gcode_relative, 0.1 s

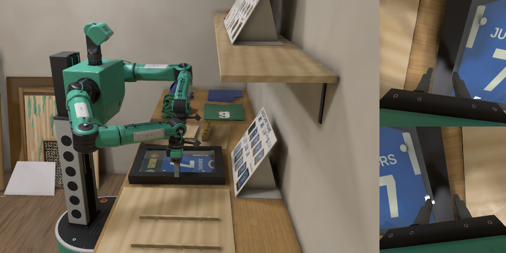R 582 -384 57, 0 1 -100, 17 -99 -1, 48. L 532 -99 59, -1 1 -100, 17 -98 -1, 44. Base. Camera 926 -1792 831, -19 91 -36, 98 20 -1

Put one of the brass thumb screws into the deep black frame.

T1 G91 G1 X0.5 Y4.2 Z13.8 A0.1 B0.0 C0.2 S47.6
T2 G91 G1 X2.0 Y7.8 Z12.0 A0.0 B0.0 C0.0 S41.6
